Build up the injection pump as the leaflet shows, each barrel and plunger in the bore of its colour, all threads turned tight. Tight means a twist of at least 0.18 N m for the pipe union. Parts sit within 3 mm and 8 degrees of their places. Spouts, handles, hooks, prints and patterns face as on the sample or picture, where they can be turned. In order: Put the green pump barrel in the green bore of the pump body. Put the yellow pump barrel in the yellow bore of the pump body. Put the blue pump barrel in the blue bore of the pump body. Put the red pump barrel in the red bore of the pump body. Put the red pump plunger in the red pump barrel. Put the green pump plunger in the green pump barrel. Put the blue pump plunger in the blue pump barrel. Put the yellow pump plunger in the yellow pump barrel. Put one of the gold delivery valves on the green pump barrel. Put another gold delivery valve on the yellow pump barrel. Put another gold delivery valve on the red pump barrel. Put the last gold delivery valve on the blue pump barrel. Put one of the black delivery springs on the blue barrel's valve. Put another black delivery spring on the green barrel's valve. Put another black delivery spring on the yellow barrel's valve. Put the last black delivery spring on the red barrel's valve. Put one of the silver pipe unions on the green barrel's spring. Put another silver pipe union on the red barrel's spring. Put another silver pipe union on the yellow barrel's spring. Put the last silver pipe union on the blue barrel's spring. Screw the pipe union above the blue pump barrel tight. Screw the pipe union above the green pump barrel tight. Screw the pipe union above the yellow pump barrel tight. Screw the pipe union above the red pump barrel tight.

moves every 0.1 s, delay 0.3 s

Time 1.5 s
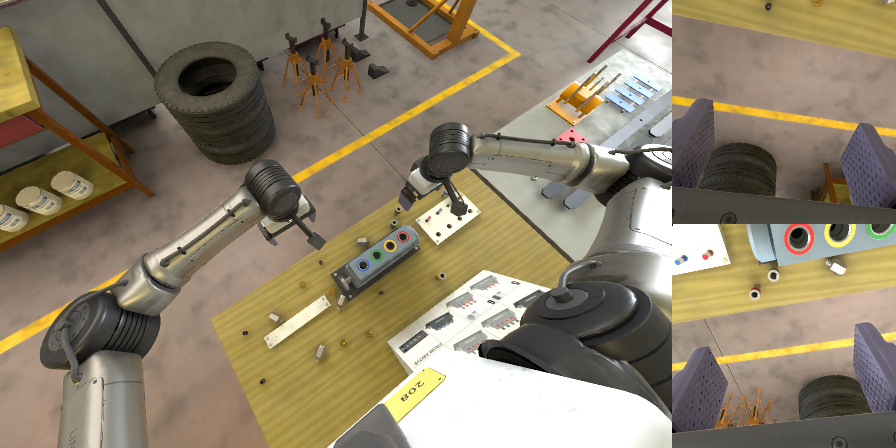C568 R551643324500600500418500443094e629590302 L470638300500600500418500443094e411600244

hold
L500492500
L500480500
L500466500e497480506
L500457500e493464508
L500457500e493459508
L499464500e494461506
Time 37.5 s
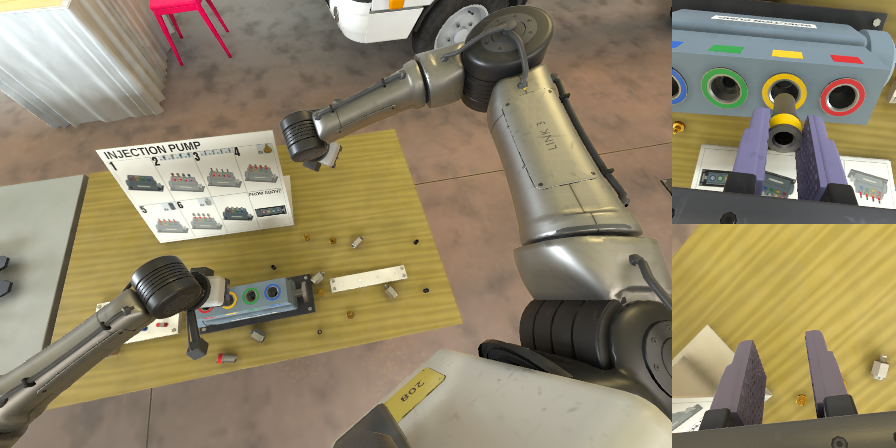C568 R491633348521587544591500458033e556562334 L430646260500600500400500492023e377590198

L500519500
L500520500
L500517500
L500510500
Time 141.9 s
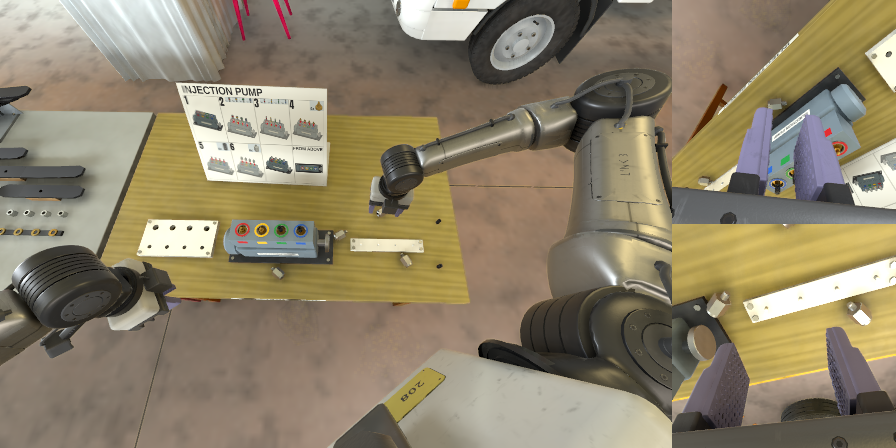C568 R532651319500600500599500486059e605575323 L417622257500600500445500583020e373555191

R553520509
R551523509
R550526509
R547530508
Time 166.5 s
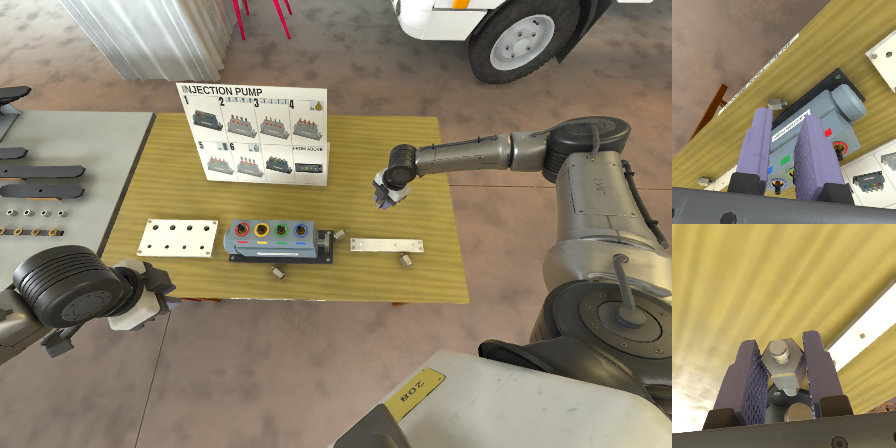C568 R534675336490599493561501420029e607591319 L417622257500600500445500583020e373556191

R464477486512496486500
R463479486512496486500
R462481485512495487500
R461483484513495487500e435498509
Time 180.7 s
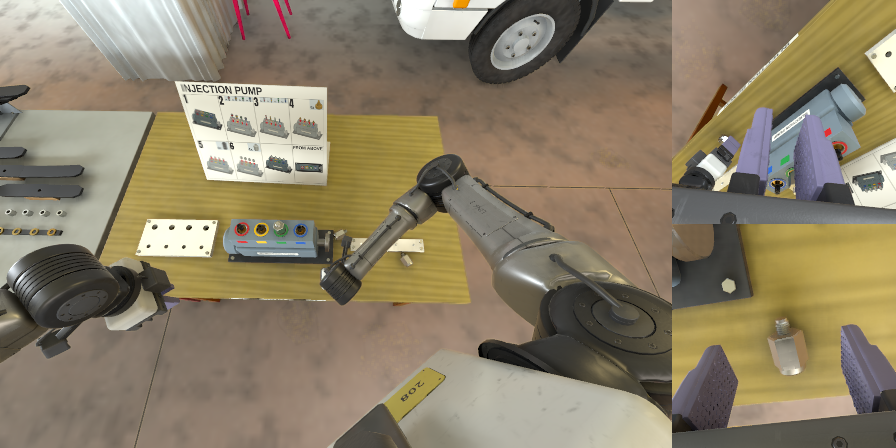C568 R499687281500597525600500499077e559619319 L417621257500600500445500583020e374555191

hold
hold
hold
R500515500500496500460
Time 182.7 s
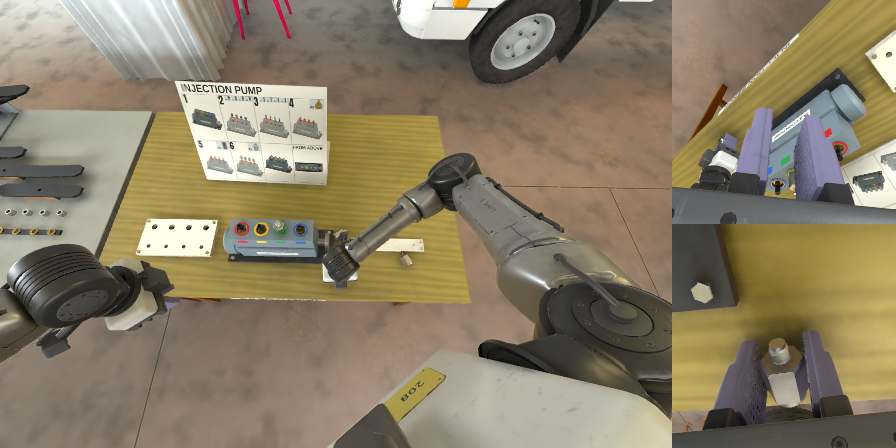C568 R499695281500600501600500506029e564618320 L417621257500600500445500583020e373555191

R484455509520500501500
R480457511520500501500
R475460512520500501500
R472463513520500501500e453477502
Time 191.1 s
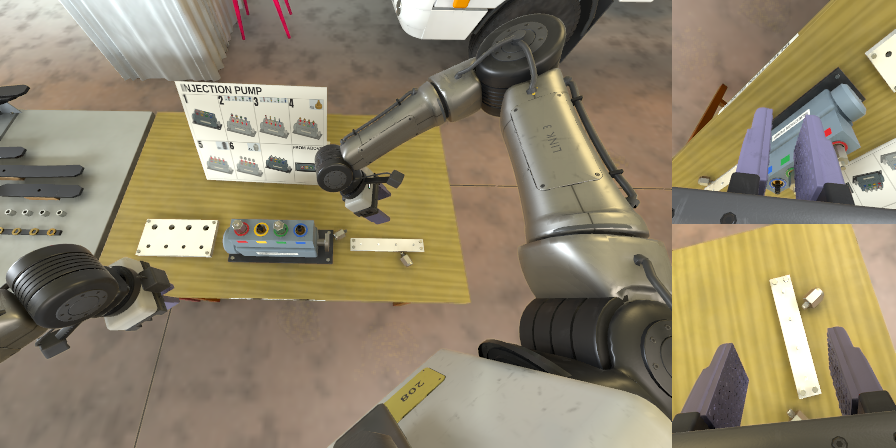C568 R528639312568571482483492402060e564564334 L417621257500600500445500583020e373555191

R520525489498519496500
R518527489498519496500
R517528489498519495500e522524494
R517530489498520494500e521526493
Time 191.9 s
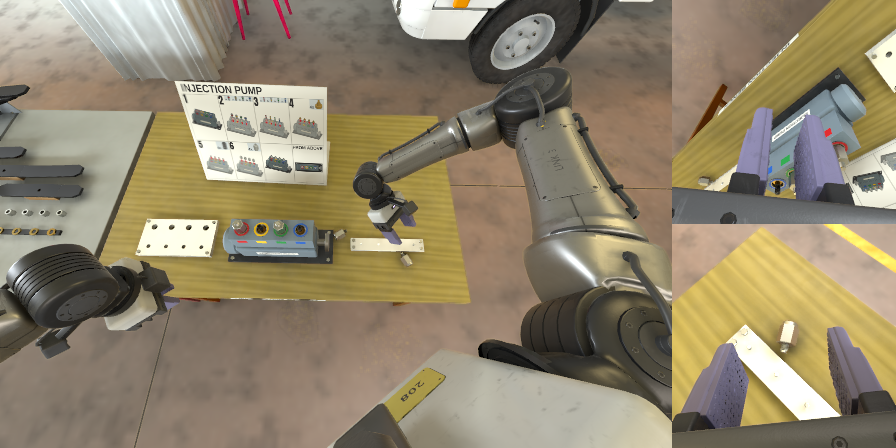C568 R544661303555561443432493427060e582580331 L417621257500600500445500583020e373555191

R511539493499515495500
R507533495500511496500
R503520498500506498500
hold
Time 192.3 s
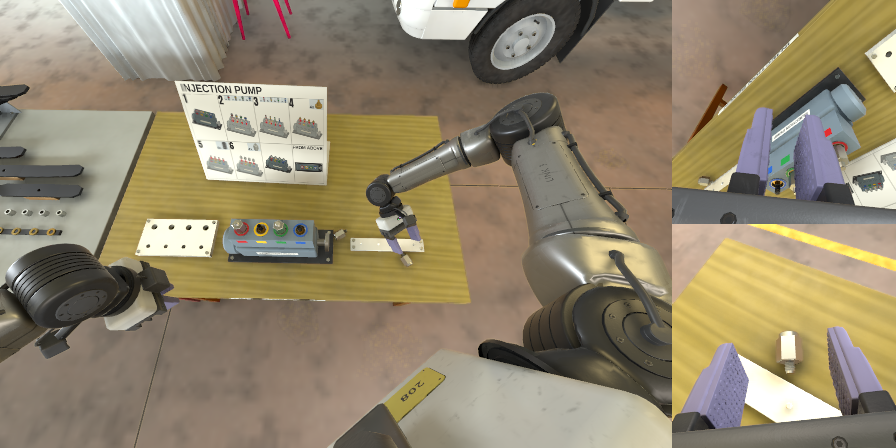C568 R549674299545555430417497444060e585590329 L417620257500600500445500583020e373555191

R499501500
hold
R500500500
hold
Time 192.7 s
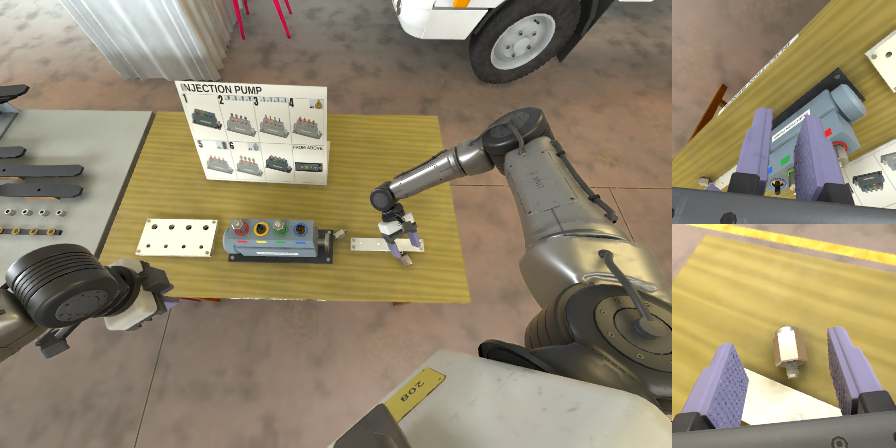C568 R551683298539553425412500453060e585596327 L417621257500600500445500583020e373555191

hold
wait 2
R503510495500498500485
R506520489500497500500e491511498
R507525486
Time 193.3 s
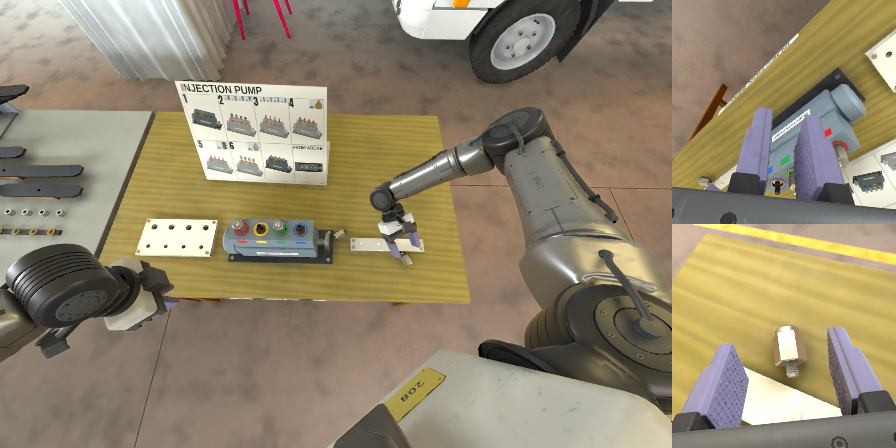C568 R551683298540553425412500453060e585596327 L417621257500600500445500583020e373555191

R505522489500499500500
R504514494e501513495
Re503506497
hold
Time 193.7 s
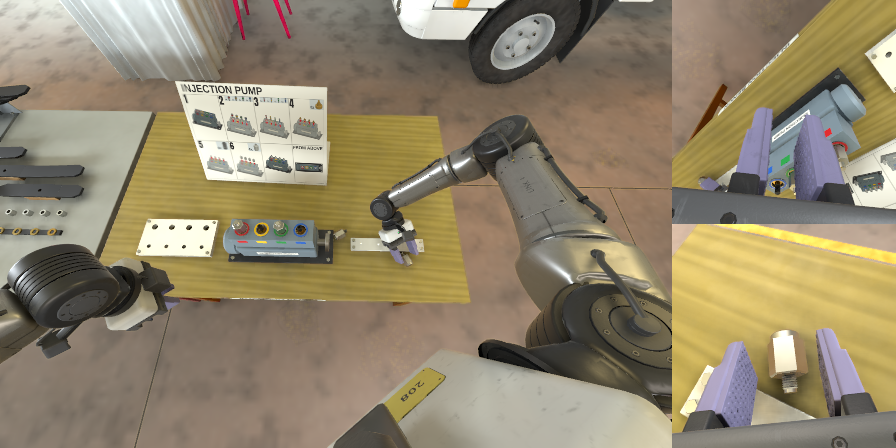C568 R553691294542553426413500451045e583600326 L417621257500600500445500583020e373555191

hold
hold
hold
R500500500500500500460
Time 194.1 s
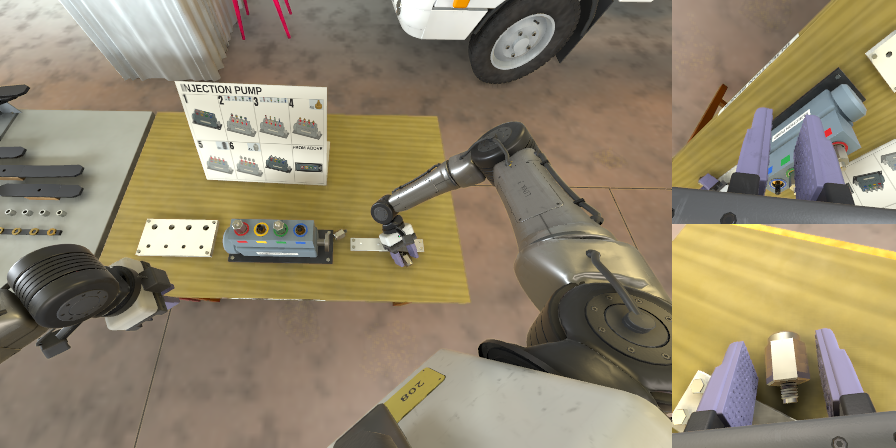C568 R554693293542553426413500450045e583603325 L417621257500600500445500583020e373555191

R500500500500500500460
R500500500500500500460
hold
R500500500500500500463
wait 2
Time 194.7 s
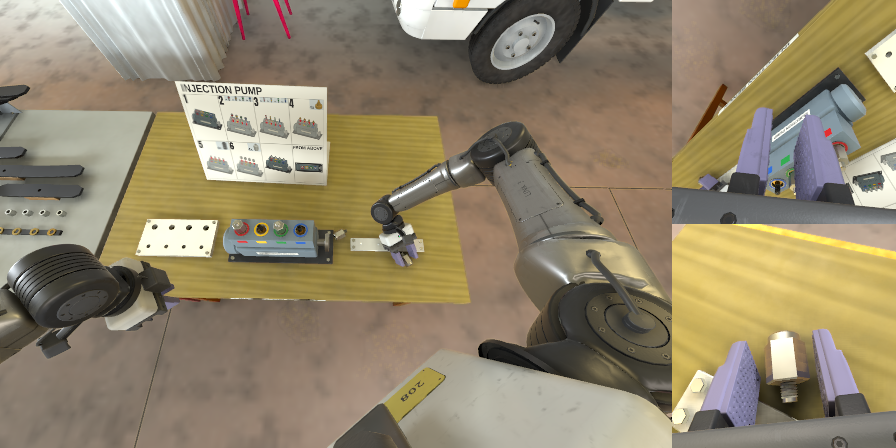C568 R554693293542553426413500450037e583603325 L417621257500600500445500583020e373555191

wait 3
R500493500
R499484498501500500500
R495470492506502503500
R490459485512504507500
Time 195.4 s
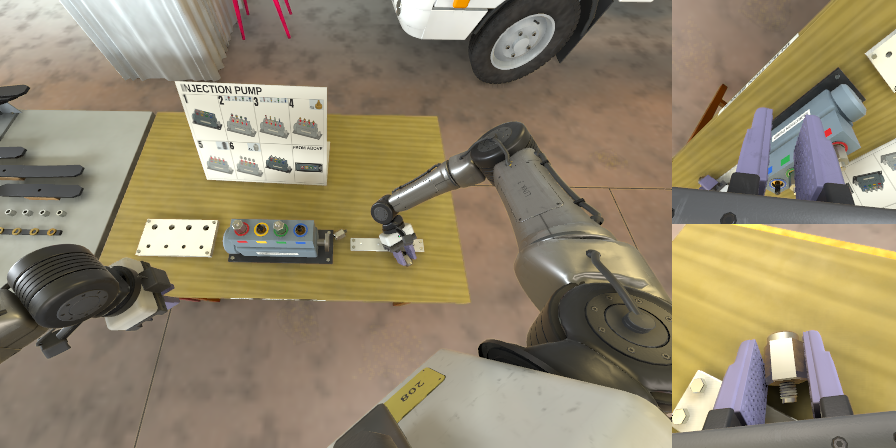C568 R554693293542553426413500450029e583603325 L417621257500600500445500583020e373555191

R482454481516505509500
R474456481516505508500e515470503
R464460484515505508500
R458463488515505508500
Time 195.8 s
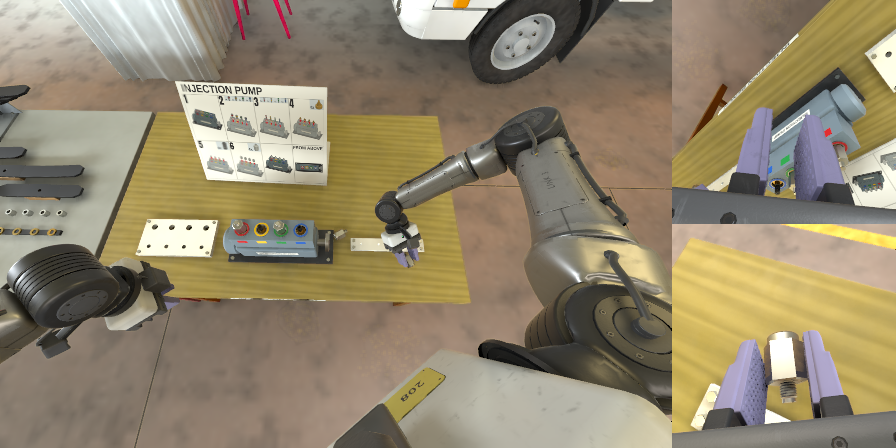C568 R551680289536564432412500453029e590595326 L417621257500600500445500583020e373555191

R454467491516505507500
R451472493516505507500
R448476495516505507500
R447479497517505507500e455489512
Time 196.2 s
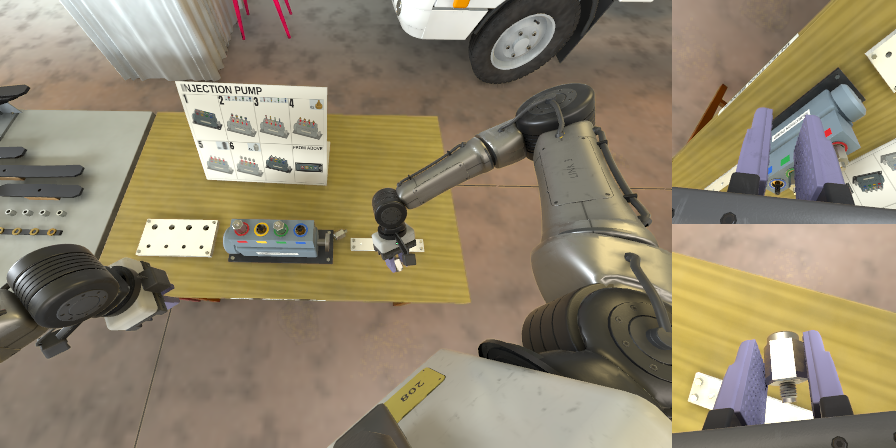C568 R536664283523582447409500460029e593584327 L417621257500600500445500583020e373555191

R446481500517505506500
R444484502517505506500
R443486504517505506500
R443488505517505506500
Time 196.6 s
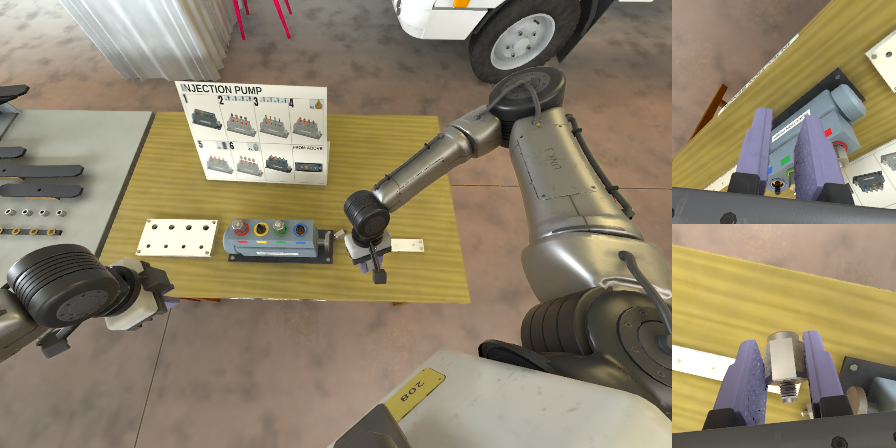C568 R515654281512594467406500466029e578580332 L417621257500600500445500583020e373555191

R444489508518505505500
R444491510518505505500e442489492
R443492512518505505500
R443494514518505505500
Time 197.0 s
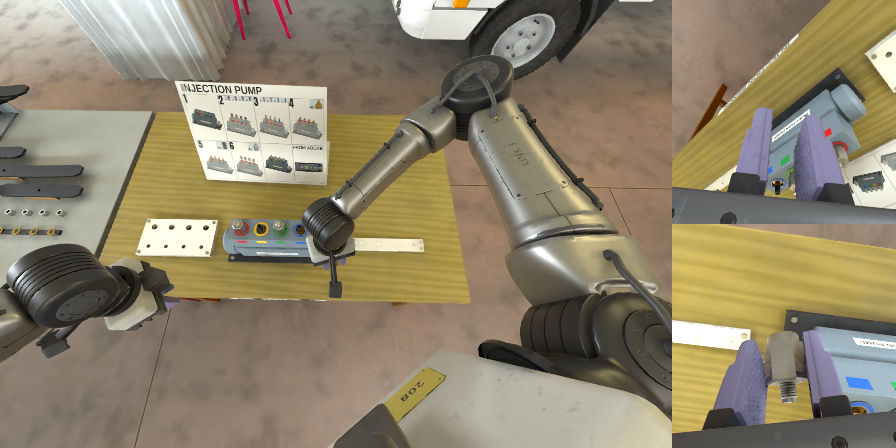C568 R492649283503599491404500473029e555577334 L417621257500600500445500583020e373555191

R444495516518505504500
R446497520518505504500e454493482
R448499526518505504500e457494480
R453502531518505503500e464498481
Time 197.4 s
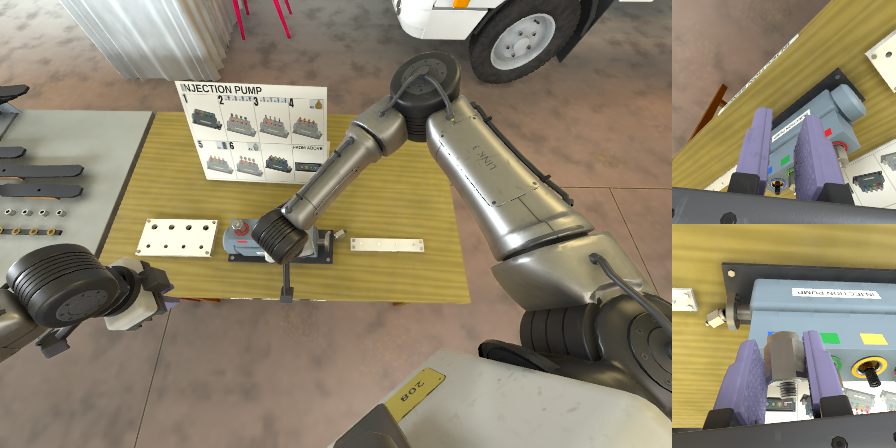C568 R468646288497599516402500480029e532573330 L417621257500600500445500583020e373555191

R466503533519504502500e474499485
R481504532518504502500e482499489
R493503521511503501500
R499502510
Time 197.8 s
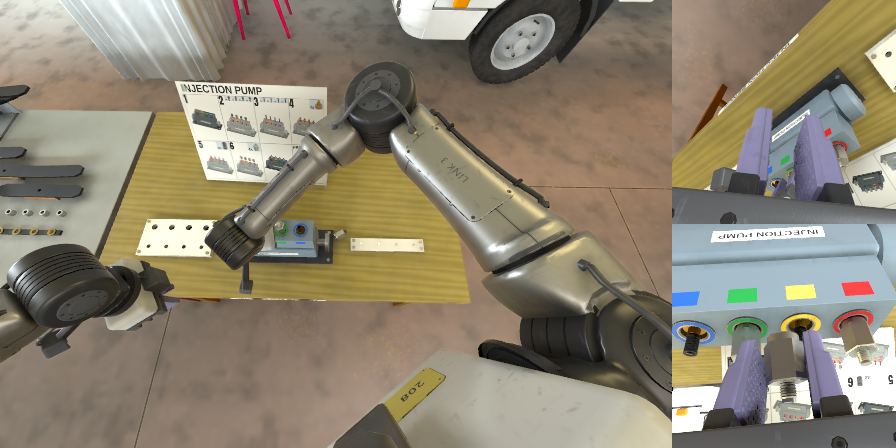C568 R448646299495591541401500487029e515572322 L417621257500600500445500583020e373555191

R501500502501500500500
hold
hold
hold
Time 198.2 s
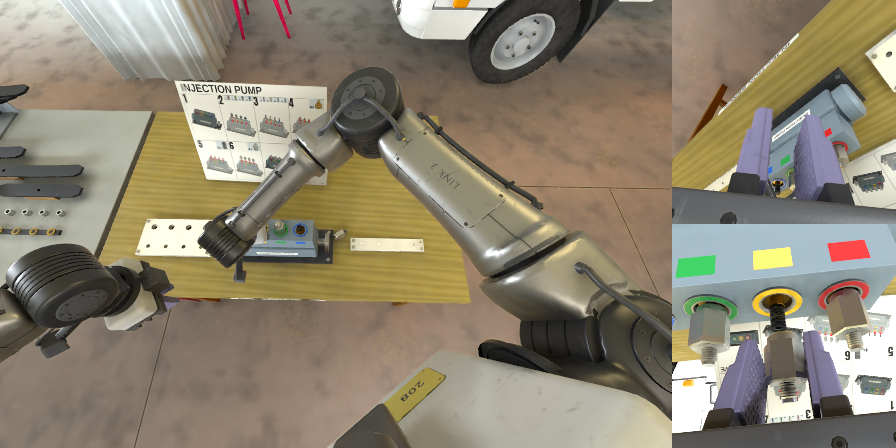C568 R445647305495585552400500490029e510571319 L417621257500600500445500583020e373555191

hold
R501502501
R501504501
R501506501
R500507500
R500508500
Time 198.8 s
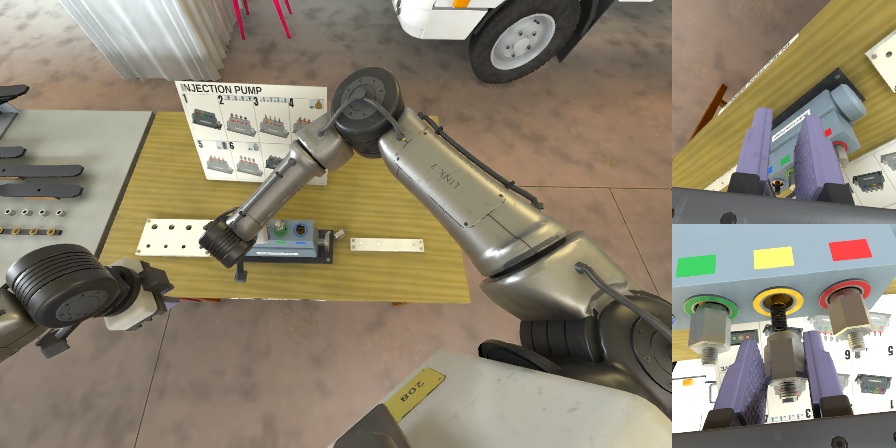C568 R445647306495585553400500490029e510572319 L417621257500600500445500583020e373555191

R500508500
R501505500
hold
R500500500
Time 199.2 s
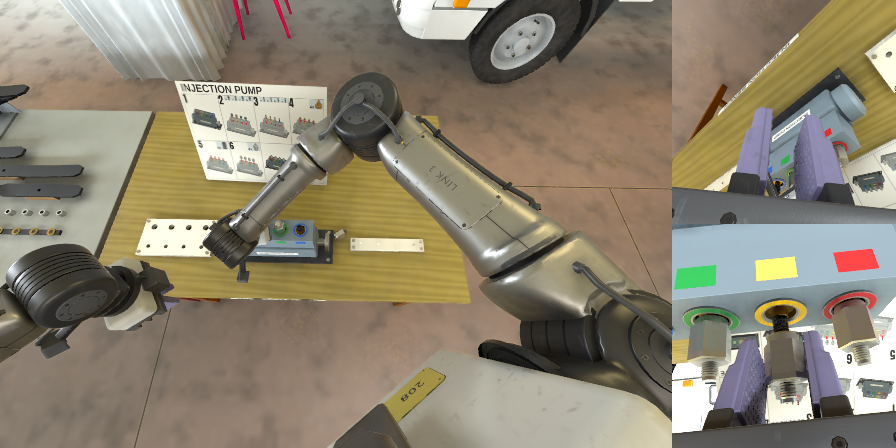C568 R445650306495585553400500490029e510574319 L417621257500600500445500583020e373555191

hold
hold
R500503500
R500507500
R500508500
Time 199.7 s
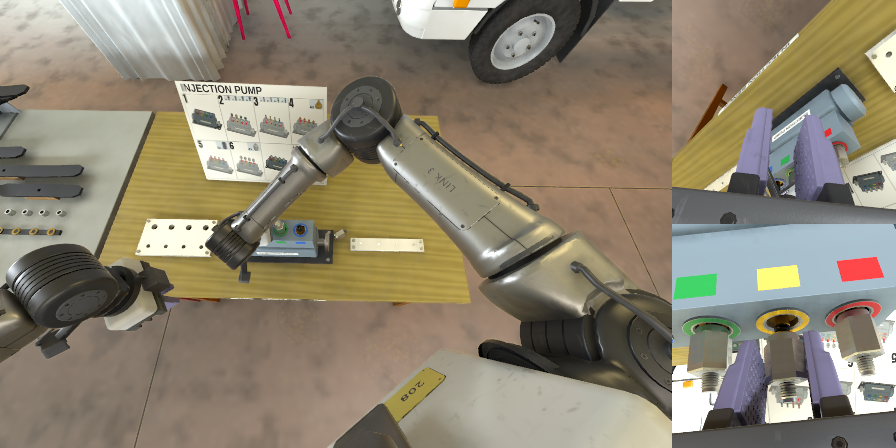C568 R445652306495585553400500490029e510575319 L417621257500600500445500583020e373555191

R499506500
R499504500
hold
hold
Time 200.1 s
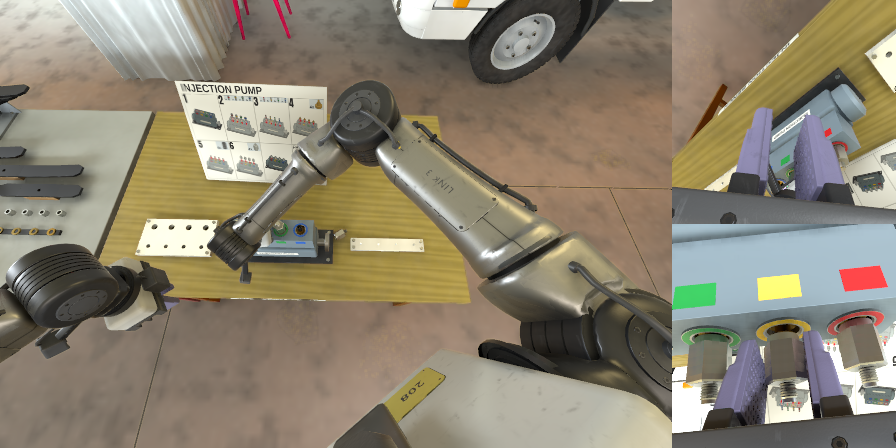C568 R445654306495585553400500490029e510576318 L417621257500600500445500583020e373555191

hold
R500501500500500500510
R500501500500500500509
hold
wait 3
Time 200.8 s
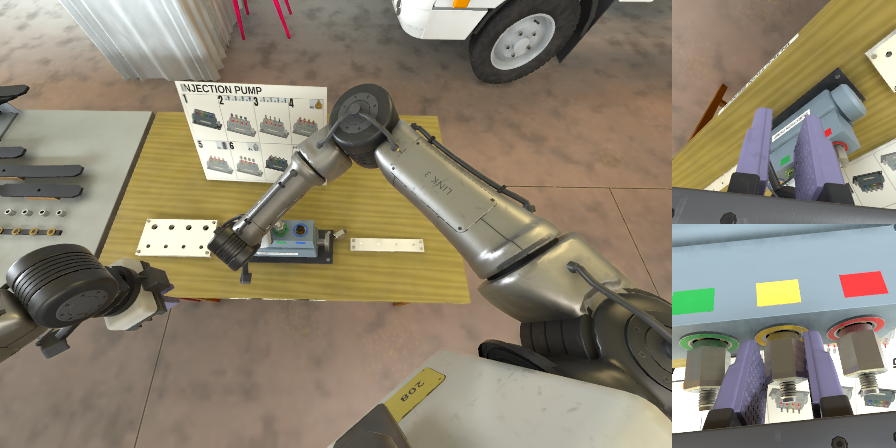C568 R445654306495585553400501490029e509577318 L417621257500600500445500583020e373555191

hold
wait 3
R501486496500500500505
R503473493499501500500e502482503
R510470494494504500500e510480508
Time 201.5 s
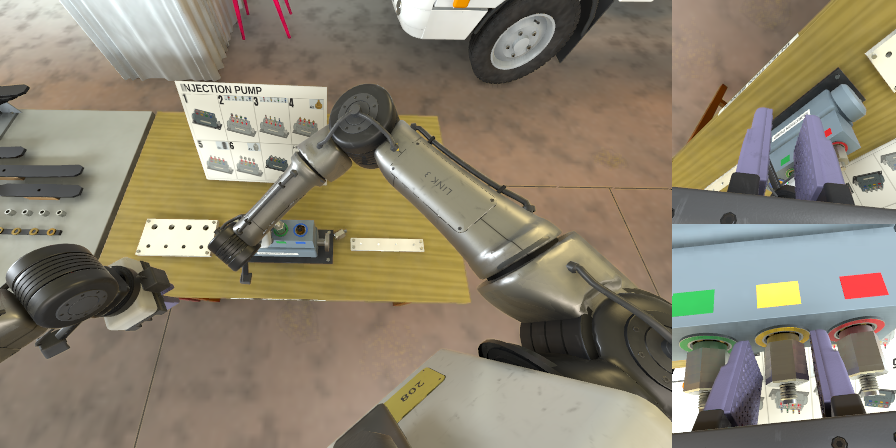C568 R445655306495585553400501490038e509577318 L417621257500600500445500583020e373555191

R519478499488508500500e523486515
R528487503484511500500
R532493506484512500500
R532497507484511500500
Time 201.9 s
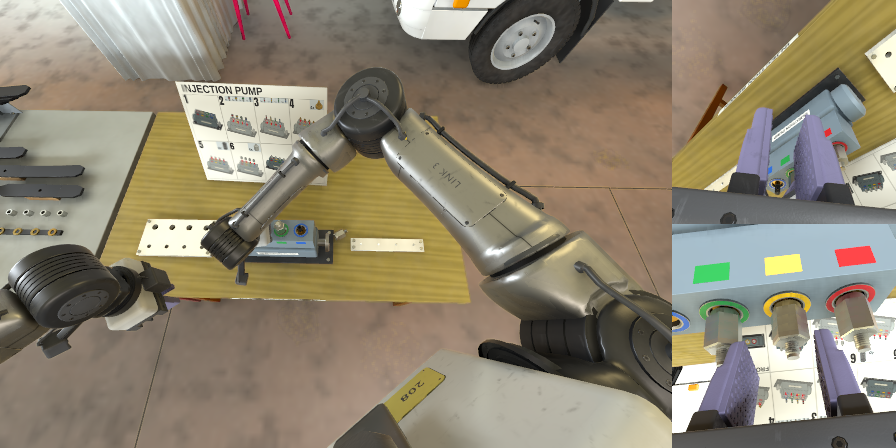C568 R448646304497587548400500494043e511572320 L417621257500600500445500583020e374555191

R532500507484511501500
R532502508484511502500
R532504508484511502500e543506512
R531505508485511503500
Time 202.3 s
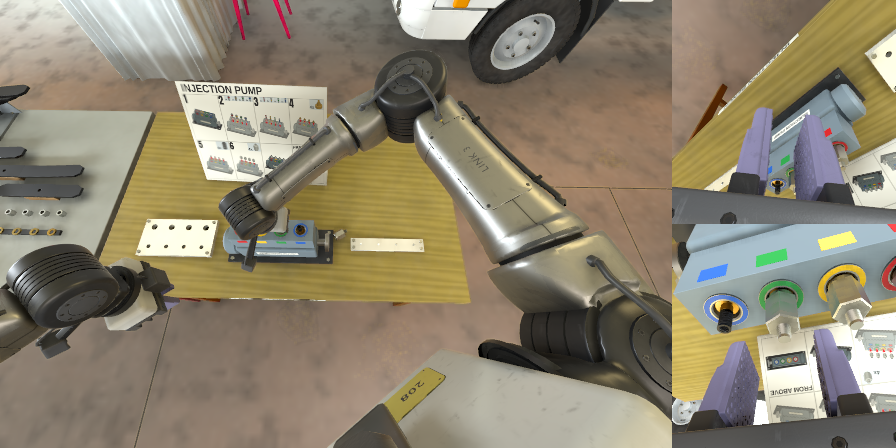C568 R460643306503596528400500510043e526571327 L417621257500600500445500583020e373555191

R530505508485511504500
R530507507485511504500
R529509508485511505500
R528511508485511506500
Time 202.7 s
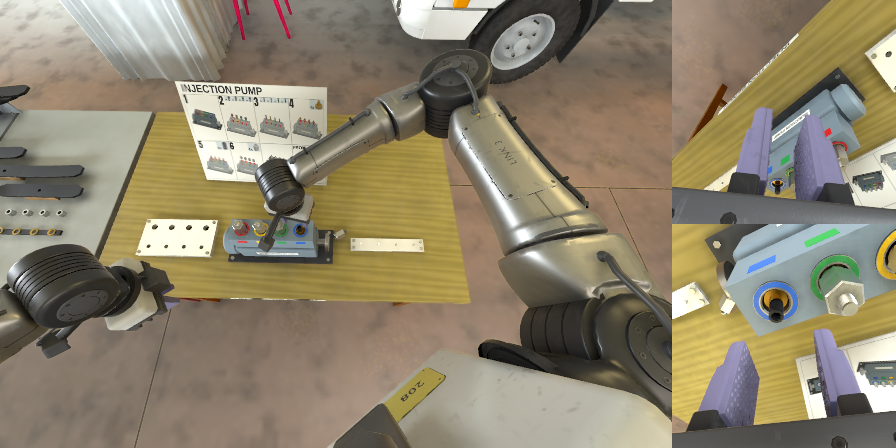C568 R473644309501600505403500526043e544574333 L417621257500600500445500583020e373555191

R528512508485511506500
R527513507486511506500
R526515508486512507500
R524517507486512508500e539512491
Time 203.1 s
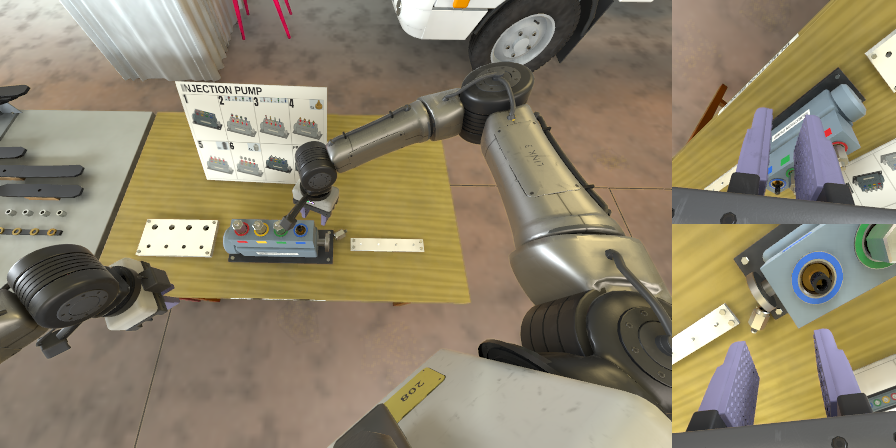C568 R484647312494599487408500539043e563579334 L417621257500600500445500583020e373555191

R523520507487511508500e536512490
R520521507488511509500e532513489
R518523506488511510500e529515488
R516525505488511510500e524516488
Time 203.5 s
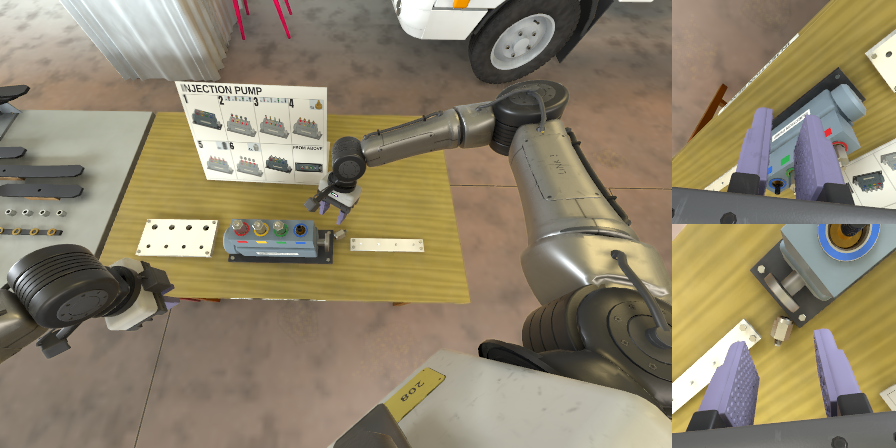C568 R495655315479592467416500555043e581585331 L417621257500600500445500583020e373555191

R514528504488511510500
R510529504489511511500
R507530502489511512500
R503530501490512512500
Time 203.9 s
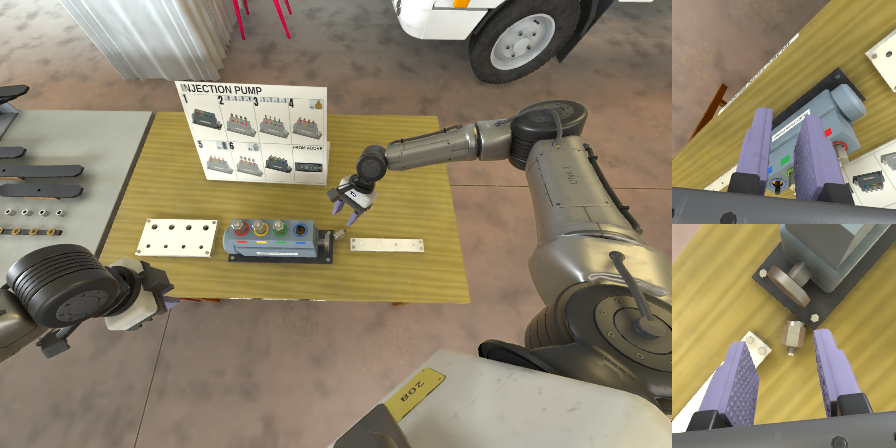C568 R503664317461581457426500567043e593591326 L417621257500600500445500583020e373555191

R501530500490512512500
R498525499491511512500
R497520499492510512500
R497511500495507508500
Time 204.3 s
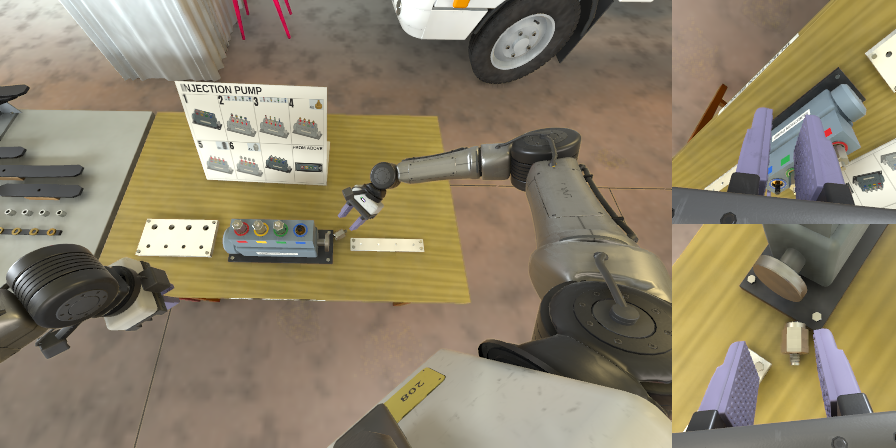C568 R505676318441566454438500579043e598601320 L417621257500600500445500583020e373555191

hold
hold
hold
hold
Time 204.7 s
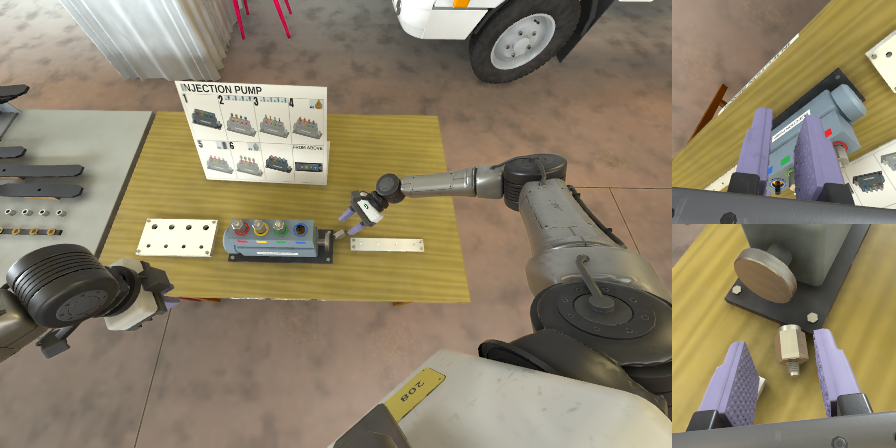C568 R504683318428553456448500585043e600611314 L417621257500600500445500583020e373555191

hold
hold
R500500499
hold
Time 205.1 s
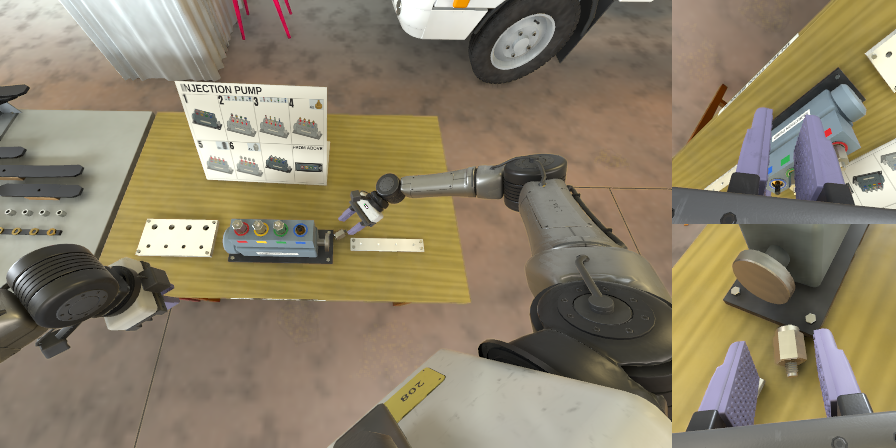C568 R504683318428553456448500585043e600612314 L417621257500600500445500583020e373555191

hold
hold
R494510497
R489520495
R486525492
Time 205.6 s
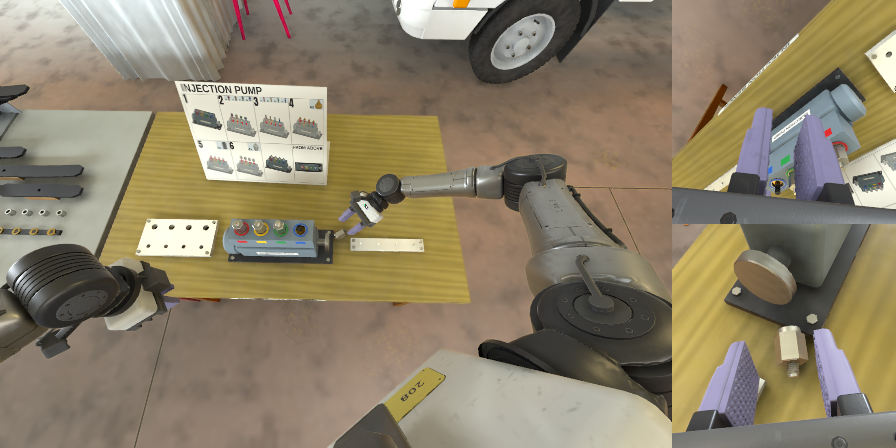C568 R504683318428553456448500585043e600612314 L417621257500600500445500583020e373555191

R488522493
R494514496
hold
hold
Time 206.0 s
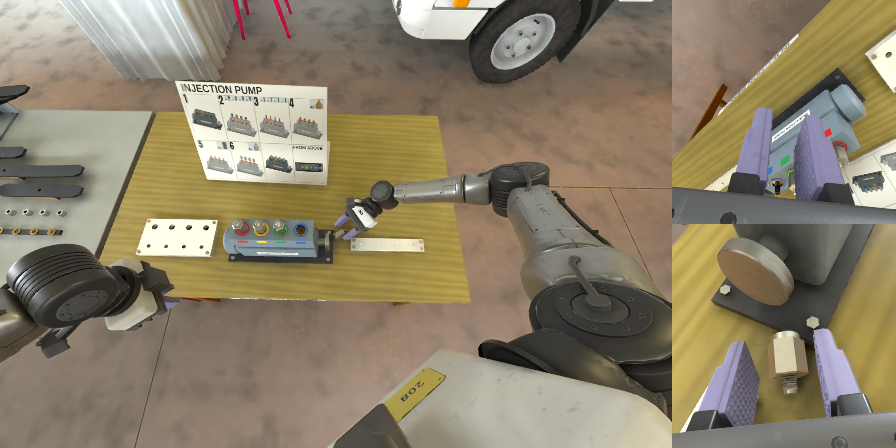C568 R500691316428553455448500585043e596616313 L417621257500600500445500583020e374555191

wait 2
R500500500500500500460
R500500500500500500460
R500500500500500500460
R500500500500500500460
hold
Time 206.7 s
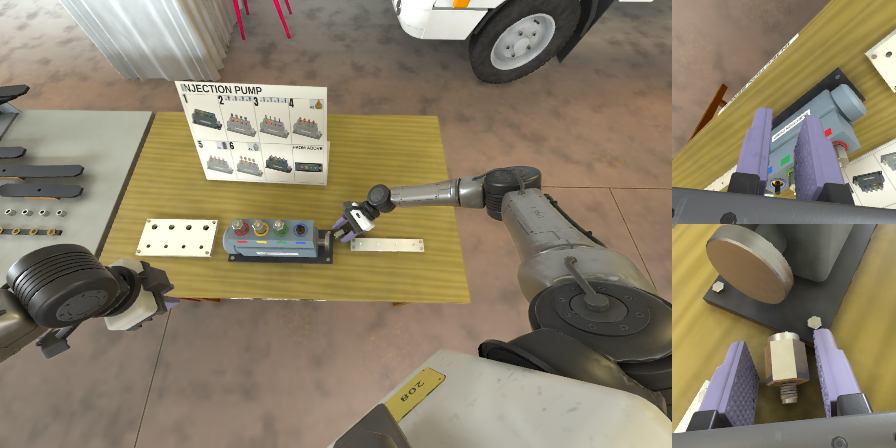C568 R499693315428553456448500585043e593619312 L417621257500600500445500583020e373555191

hold
hold
hold
hold
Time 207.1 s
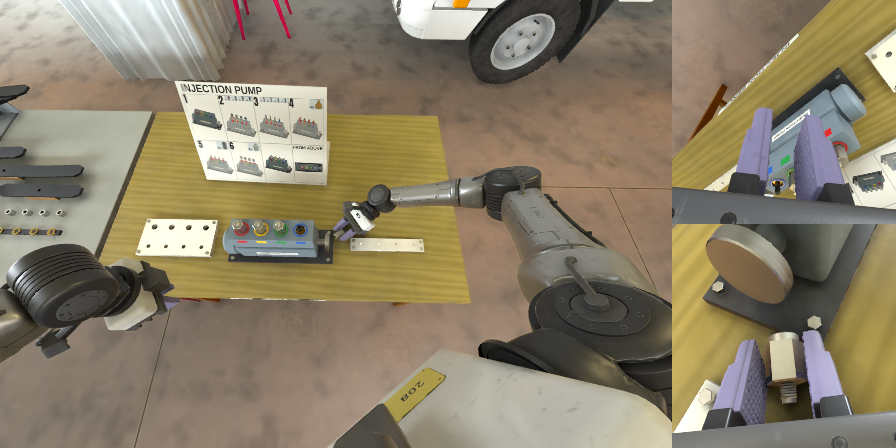C568 R499693315428553456448500585029e593619312 L417621257500600500445500583020e373555191

hold
R500493500e501493504
R500486500501499499500
R500479501504496495500
R501477500507493490500
R501475500509491487500
R500475500510491486500
R500476499510491487500
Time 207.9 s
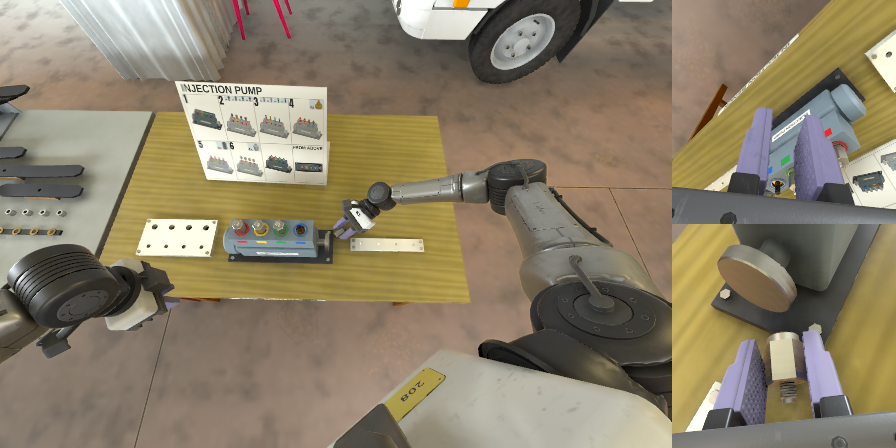C568 R499689315430556455446500584029e594614315 L417621257500600500445500583020e373555191

R499476499511491487500
R498477499511491487500e484469516
R496476498511491488500e481469515
R495476498512491488500e481474512
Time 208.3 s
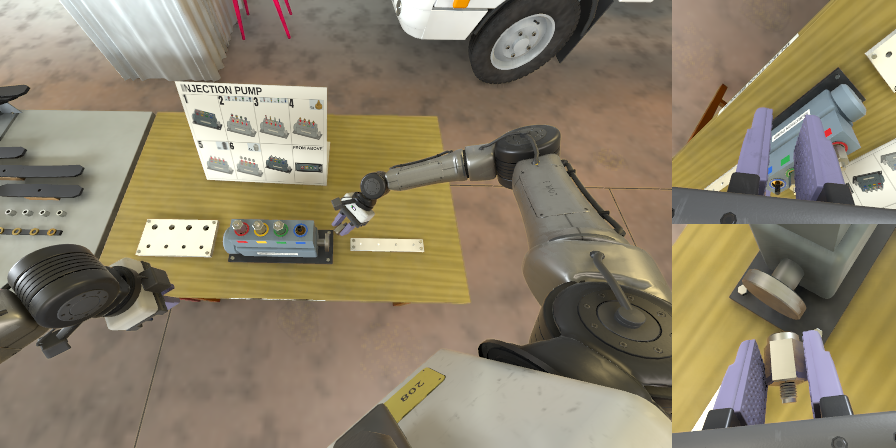C568 R499679315448574457436500577029e591600324 L417621257500600500445500583020e373555191

R495476498512491489500e481476510
R494478497513491489500e479479509
R492478497513491489500
R490478496513491490500
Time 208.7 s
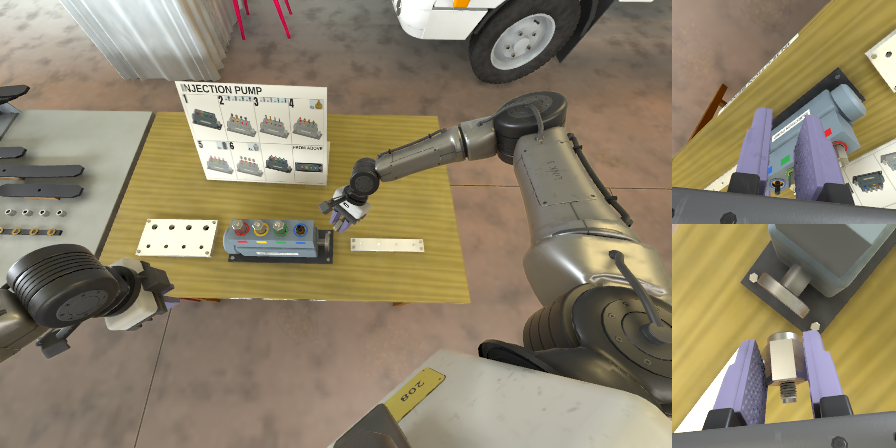C568 R498670314465586463428500569029e584588329 L417621257500600500445500583020e373555191

R489478496513491490500
R488480496514491491500
R487481495515491491500
R485482494515491492500
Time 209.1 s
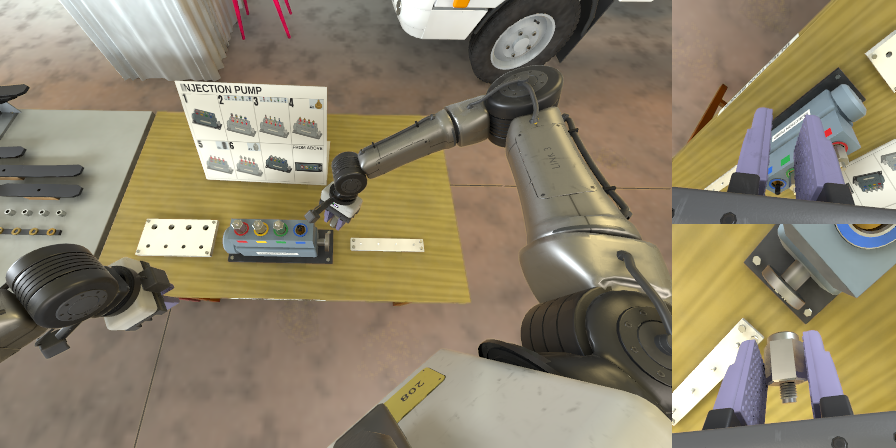C568 R495660313485597479419500558029e575579333 L417621257500600500445500583020e373555191

R483483494515491492500e459483500
R481485493515491493500e457483498
R480487493515491493500e456485496
R480489492516491494500e456489493
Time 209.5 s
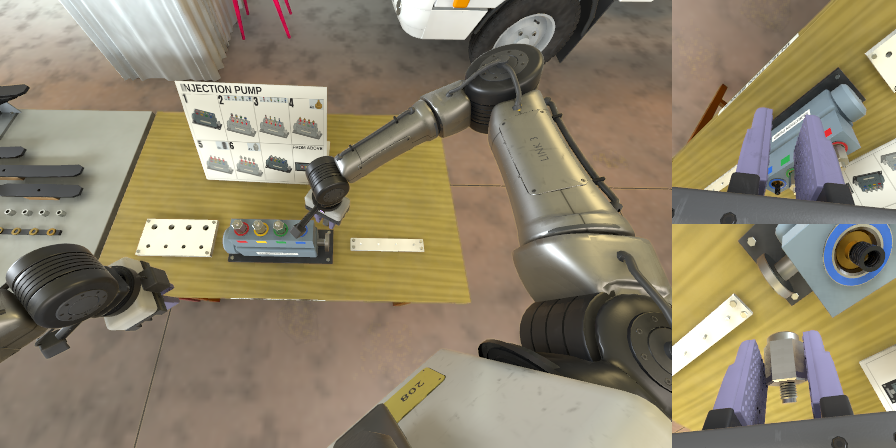C568 R490652311499600499412500547029e562573334 L417621257500600500445500583020e373555191

R479491492516491494500e456490491
R478495491516491495500e454491488
R478497492516491495500
R482502494516491496500
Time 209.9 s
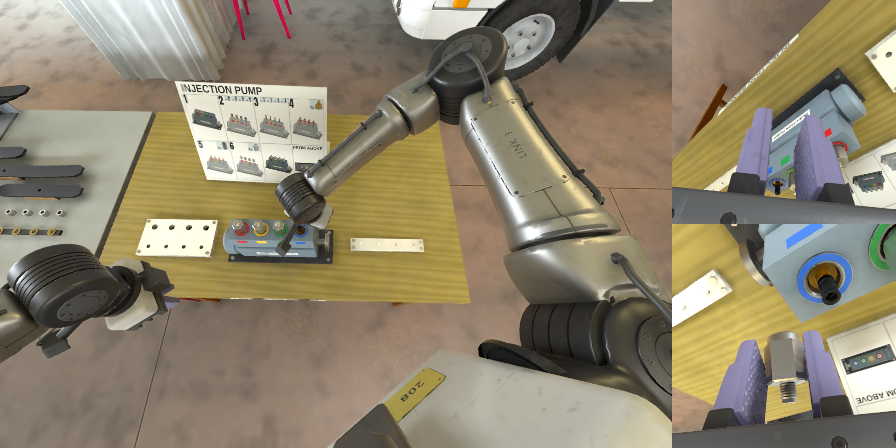C568 R482647308507597521406500535029e544567333 L417621257500600500445500583020e373555191

R487505497515492496500e470508488
R494504499510495498500e484509493
hold
hold
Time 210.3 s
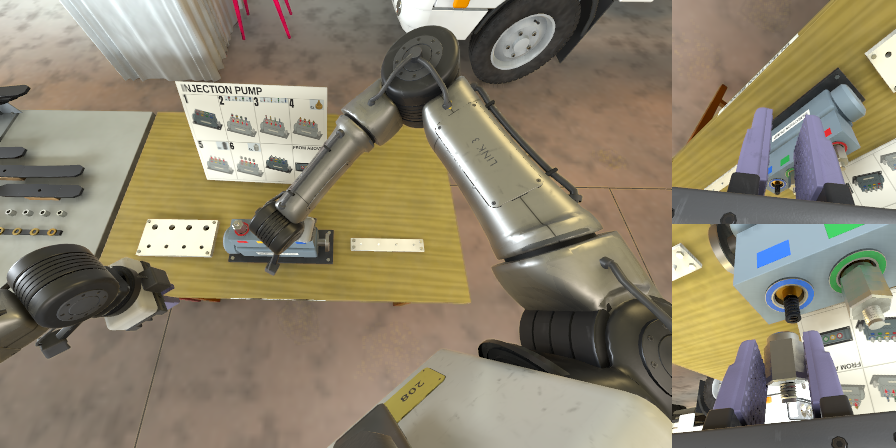C568 R474646305510589544403500523029e526564328 L417621257500600500445500583020e374555191

R500499500
hold
R500503500
R500505501
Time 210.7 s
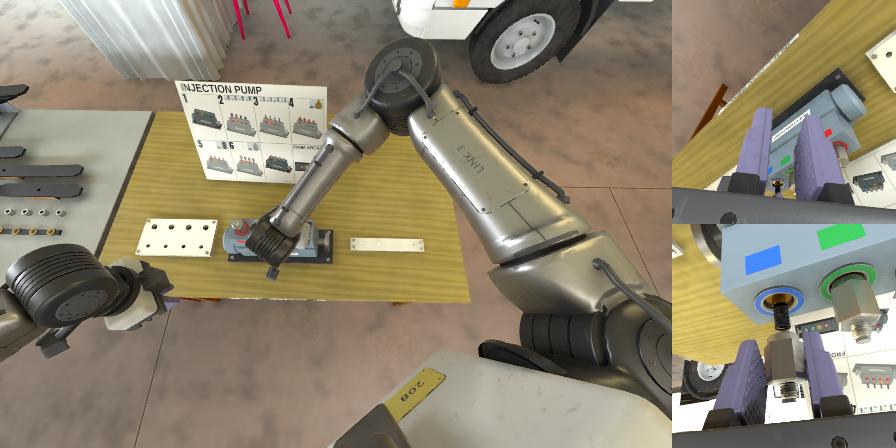C568 R472647305509585552402500518029e522566326 L417621257500600500445500583020e373555191

R500507501
R500507500
R500508500
R500508500e501511500
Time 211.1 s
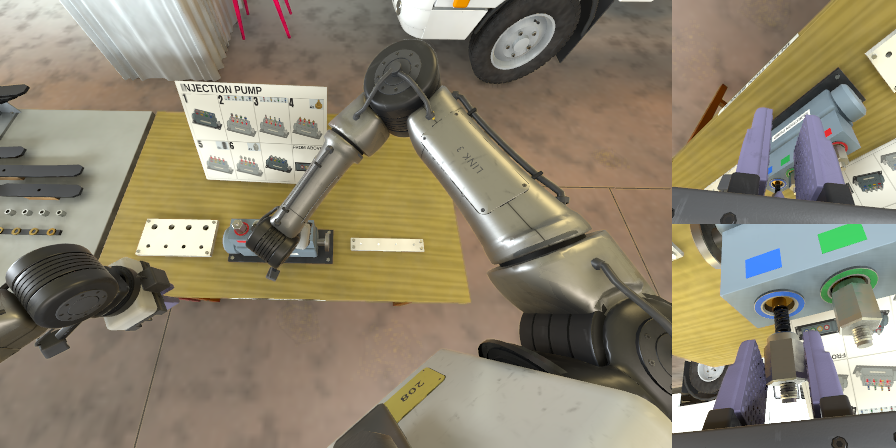C568 R472648305509585552402500518029e522567326 L417621257500600500445500583020e373555191

R500505500e503510501
hold
R500500500
hold
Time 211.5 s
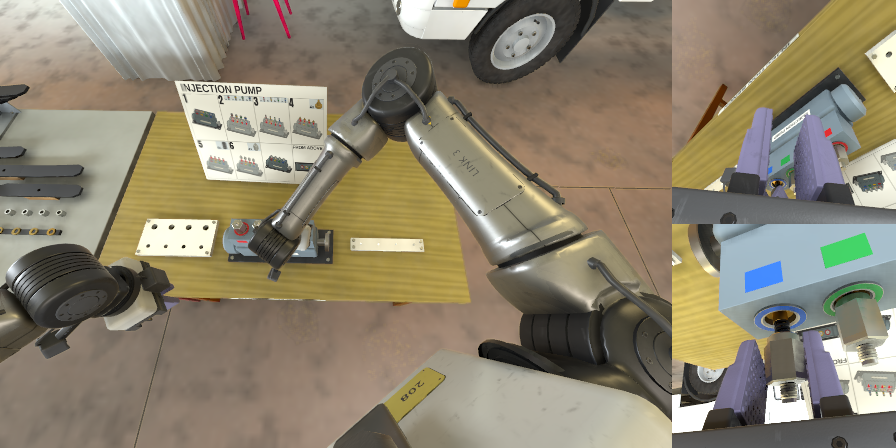C568 R472651305509585552402500518029e522570326 L417621257500600500445500583020e373555191

hold
R500504500
R500508500
R500509500
R500506500
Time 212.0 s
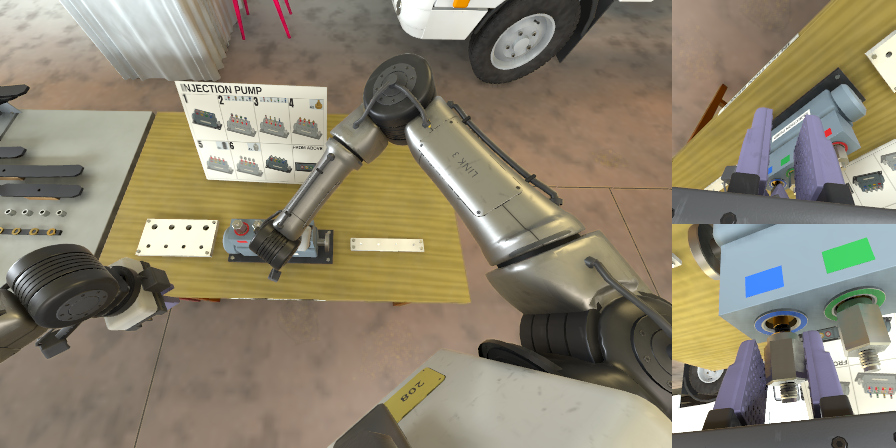C568 R472652305509585552402500518029e523572326 L417621257500600500445500583020e373555191

hold
hold
hold
R500502499500500500510
